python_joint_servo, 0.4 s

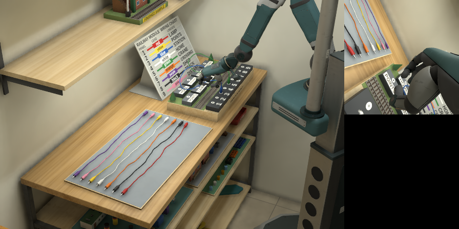R joints -33 23 136 -26 -21, 455 263 975, 29 -7 -96, 64 76 14, 10, tips 17 29 106, 17 65 108, 6 43 74. Torso joints 697. Base. Camera -1200 1541 2102, 71 -47 -52, -55 -84 0
arm.servo_j([-0.582, 0.397, 2.376, -0.457, -0.364])
arm.gripper.move(0.010)
arm.move_thumb(0.017, 0.029, 0.106)
arm.move_index(0.017, 0.065, 0.108)
arm.move_middle(0.006, 0.043, 0.074)
torso.move(0.697)
base.move(0.000, 0.000, 0.000)

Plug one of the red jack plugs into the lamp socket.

arm.servo_j([-0.689, 0.557, 2.137, -0.236, 0.173])
arm.gripper.move(0.011)
arm.move_index(0.017, 0.066, 0.107)
